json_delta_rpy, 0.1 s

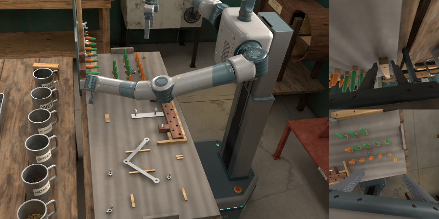R 451 -329 245, 0 0 -100, -34 -94 0, 128. L 776 -104 45, -5 -76 -64, 100 -6 -1, 44. Base. Camera 823 1460 1204, -21 -74 -64, -97 21 8

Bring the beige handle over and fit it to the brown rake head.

{"left": {"position": {"x": -0.1, "y": -0.3, "z": -0.4}, "rotation": {"roll": 0.0, "pitch": -0.2, "yaw": 0.2}}}
